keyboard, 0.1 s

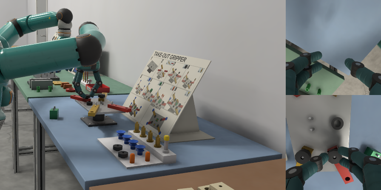R -200 266 1367, 0 100 1, -89 0 -45, 17, tips 0 -17 146, 12 16 147, -12 18 147. L -353 212 1671, -1 100 0, -57 0 -82, 41, tips 0 30 145, 12 -29 146, -12 -29 146. Base. Camera 1217, 1 19 98, 100 -5 0

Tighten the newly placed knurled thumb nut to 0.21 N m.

R> s1 e12 x15 L> x1
